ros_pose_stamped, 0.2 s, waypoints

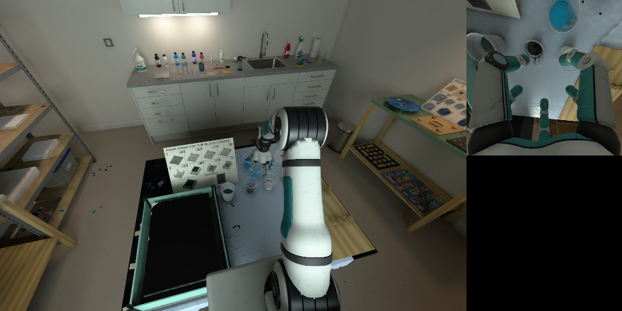R 633 -127 219, 1 0 -100, -69 -72 -1, 87, tips 0 -51 147, 49 -16 147, 30 42 147, -30 42 147, -49 -16 147. Base. Camera 22 168 961, 70 -16 -70, -23 -97 0
pose: {position: {x: 0.6335, y: -0.1268, z: 0.2187}, orientation: {x: -0.927, y: 0.375, z: -0.006, w: 0.003}}
gripper: {position: 0.0873}
thumb: {thumb_x: 0.0000, thumb_y: -0.0515, thumb_z: 0.1467}
index: {index_x: 0.0491, index_y: -0.0162, index_z: 0.1466}
middle: {middle_x: 0.0300, middle_y: 0.0421, middle_z: 0.1470}
ring: {ring_x: -0.0302, ring_y: 0.0420, ring_z: 0.1465}
little: {little_x: -0.0492, little_y: -0.0161, little_z: 0.1466}
base: {forward: 0.0000, left: 0.0000, turn_left: 0.000}

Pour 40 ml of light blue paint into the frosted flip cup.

pose: {position: {x: 0.6243, y: -0.1250, z: 0.2201}, orientation: {x: -0.927, y: 0.375, z: -0.003, w: 0.003}}
gripper: {position: 0.0878}
thumb: {thumb_x: 0.0000, thumb_y: -0.0517, thumb_z: 0.1467}
index: {index_x: 0.0494, index_y: -0.0164, index_z: 0.1467}
middle: {middle_x: 0.0302, middle_y: 0.0424, middle_z: 0.1470}
ring: {ring_x: -0.0305, ring_y: 0.0427, ring_z: 0.1465}
little: {little_x: -0.0499, little_y: -0.0161, little_z: 0.1466}
base: {forward: 0.0001, left: 0.0000, turn_left: 0.000}
